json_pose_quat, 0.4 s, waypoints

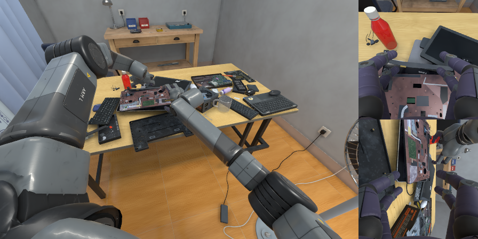R 718 452 134, 44 76 -48, 37 34 87, 85, tips 22 -53 176, 22 52 176, -22 52 176, -22 -52 176. L 831 743 109, 56 51 -65, 67 -74 1, 100, tips 22 60 176, 22 -60 176, -22 -60 176, -22 59 176. Camera 123 42 609, 65 37 -67, 49 -87 0
{"right": {"position": [0.718, 0.452, 0.134], "rotation": [0.094, 0.284, 0.812, 0.501], "gripper": 0.085, "thumb": [0.022, -0.053, 0.176], "index": [0.022, 0.052, 0.176], "middle": [-0.022, 0.052, 0.176], "ring": [-0.022, -0.052, 0.176]}, "left": {"position": [0.831, 0.743, 0.109], "rotation": [0.147, -0.847, -0.330, -0.389], "gripper": 0.100, "thumb": [0.022, 0.060, 0.176], "index": [0.022, -0.060, 0.176], "middle": [-0.022, -0.060, 0.176], "ring": [-0.022, 0.059, 0.176]}}

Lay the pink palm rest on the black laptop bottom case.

{"left": {"position": [0.832, 0.744, 0.108], "rotation": [0.146, -0.847, -0.330, -0.389], "thumb": [0.022, 0.059, 0.176], "index": [0.022, -0.059, 0.176], "middle": [-0.022, -0.059, 0.176]}}
